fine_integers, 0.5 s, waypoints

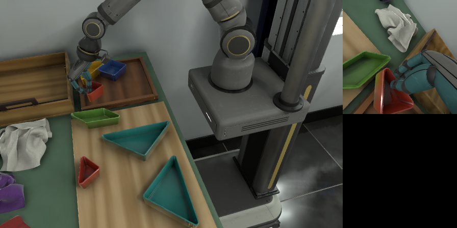R 525 -74 882, -20 -2 -98, 98 7 -20, 0, tips 13 34 105, 19 46 105, 4 45 105. Base. Camera 473 723 1486, -20 -70 -69, -96 28 0
52507,-7396,88170,-20435,-21946,2304,0,1258,3410,10457,1931,4627,10498,399,4499,10525,0,0,0

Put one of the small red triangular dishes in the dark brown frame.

48671,-18406,86780,-19768,-22277,2794,40,1373,5012,9765,1788,3821,10162,453,3666,10143,10,-12,-2
